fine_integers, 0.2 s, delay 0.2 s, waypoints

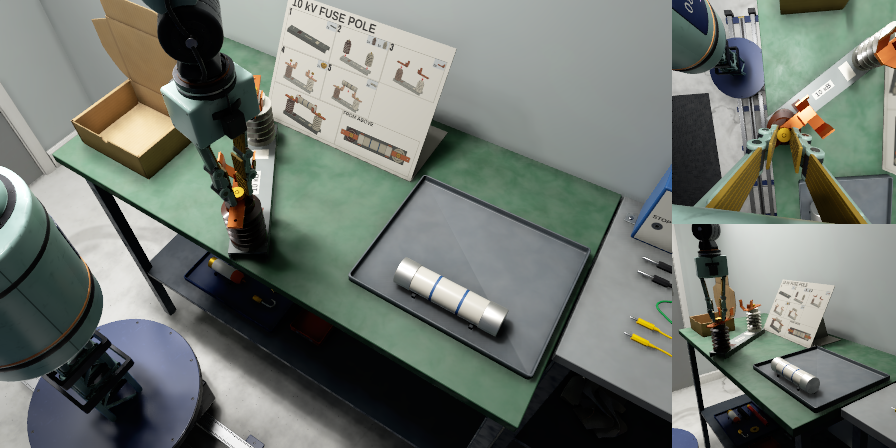R 354 -343 181, 0 -1 -100, 98 -21 0, 25. Base. Camera -72 -871 918, 49 35 -80, 55 -83 -3
35389,-34258,18052,24440,19688,-69,2505,0,0,0

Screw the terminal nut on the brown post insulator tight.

35395,-34104,18125,29527,10738,-42,1433,1,-22,2
